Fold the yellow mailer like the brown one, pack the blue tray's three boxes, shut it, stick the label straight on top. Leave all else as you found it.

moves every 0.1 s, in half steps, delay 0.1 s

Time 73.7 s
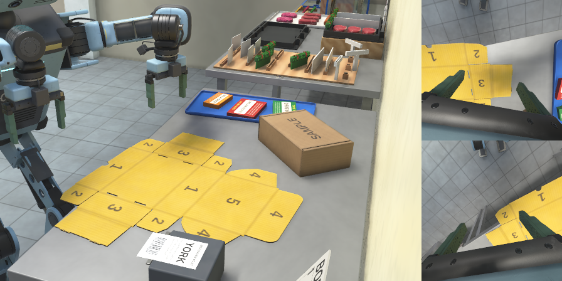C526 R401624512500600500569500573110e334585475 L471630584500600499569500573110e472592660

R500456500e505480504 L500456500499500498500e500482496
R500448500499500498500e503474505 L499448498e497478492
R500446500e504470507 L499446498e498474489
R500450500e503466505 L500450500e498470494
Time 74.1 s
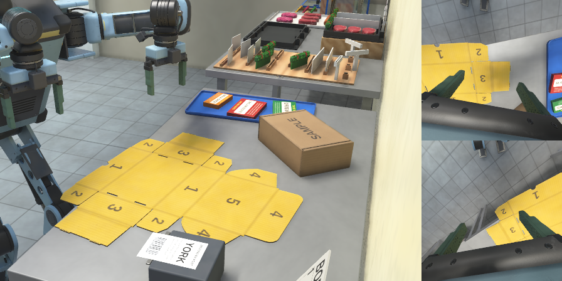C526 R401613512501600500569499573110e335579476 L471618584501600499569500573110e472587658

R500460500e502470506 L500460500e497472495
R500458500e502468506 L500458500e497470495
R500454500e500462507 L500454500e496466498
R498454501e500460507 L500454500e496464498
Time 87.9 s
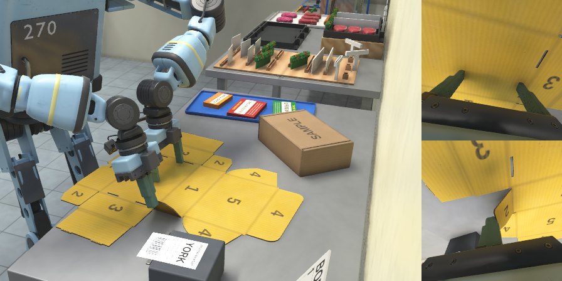C526 R471651476531593482547502588000e381577475 L475663534515598490546502589110e499569597

hold
L501510502
R500502500 L499516498
R506502513502498499500 L499518498
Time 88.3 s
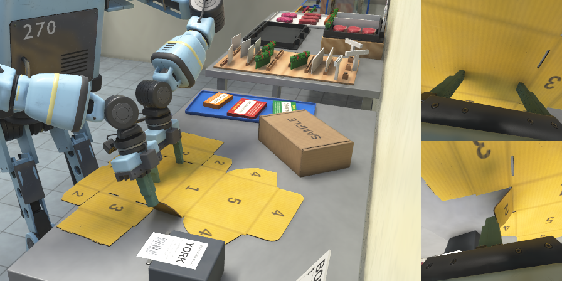C526 R472650476531593482547502588000e381576475 L475663534515598490546502589110e498569597

R516500530504496500500
R525506548505496504500
R530514555504500507500
R532526562505500508500
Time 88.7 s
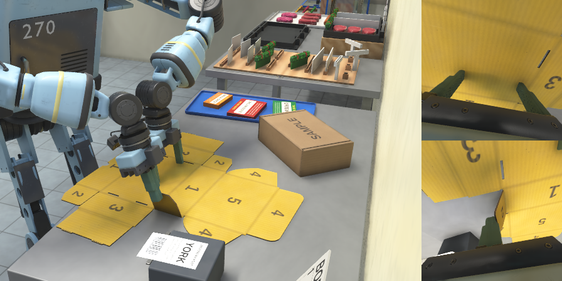C526 R475651484531594485545500589000e387577479 L475663534515598490546502589110e498569597

R533536564504500510500
R532558562505500508500
R528560548504500507500
R517538527
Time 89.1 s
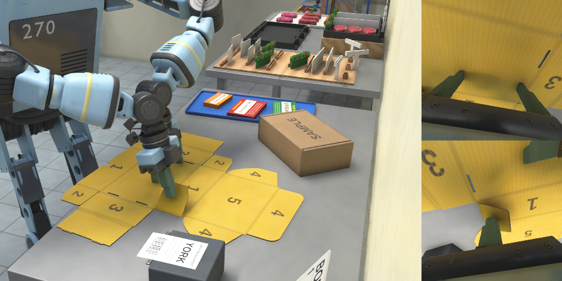C526 R482659497524596488545500589000e398583491 L475663534515598490546502589110e498569597

R505508508501500502500
R502468499504500507500
R503430493509500514540
R504404483508500516540
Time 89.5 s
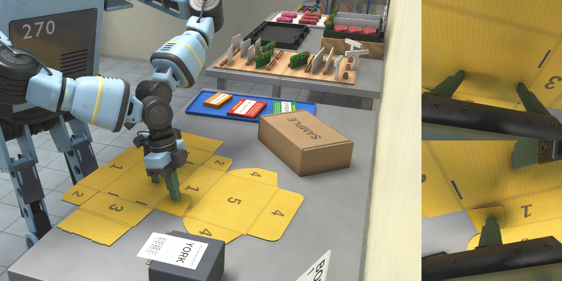C526 R483657499520597490545500589000e400579491 L475663534515598490546502589110e498569597

R499408479508500516540
R493442459508500516540
R487482442509500514527
R491518452505500508500
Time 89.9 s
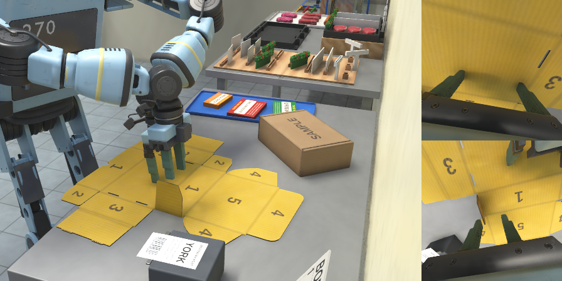C526 R482641493508600496545500589055e402572490 L475663534515598490546502589110e498569597

R498540471502500506500
R500564488 L500520500
R500574496 L500522500
R500552496
